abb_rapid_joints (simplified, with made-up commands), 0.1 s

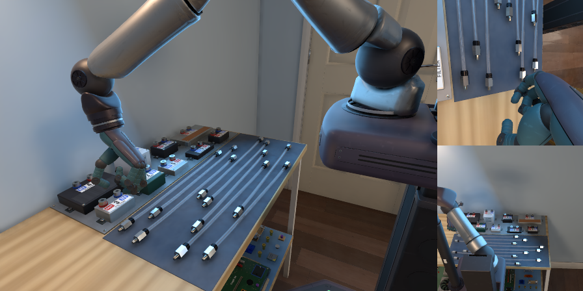R joints -45 60 -22 67 34 72 146, 515 354 140, 14 53 -84, -68 -56 -47, 15, tips 17 26 106, 17 69 107, 6 43 74, -10 40 66, -22 39 60. Torso joints 755. Base. Camera 85 650 451, 46 -79 -40, -87 -49 -3
MoveAbsJ [-44.8,60.0,-22.0,67.2,33.9,71.7,145.7], v10, fine, tool0;
g_MoveTo 15.4;
Set_thumb [17.1,25.6,106.3];
Set_index [17.2,68.5,107.4];
Set_middle [6.4,43.4,74.3];
Set_ring [-9.7,40.0,66.4];
Set_little [-21.6,39.1,60.0];
Set_torso [754.8];
Set_base [0.0,0.0,0.0];

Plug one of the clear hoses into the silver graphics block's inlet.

MoveAbsJ [-39.0,61.7,-18.2,67.2,40.5,74.1,146.0], v300, fine, tool0;
Set_thumb [17.0,25.5,106.3];
Set_index [17.2,68.6,107.5];
Set_middle [6.5,43.9,74.3];
Set_little [-21.5,39.1,60.0];
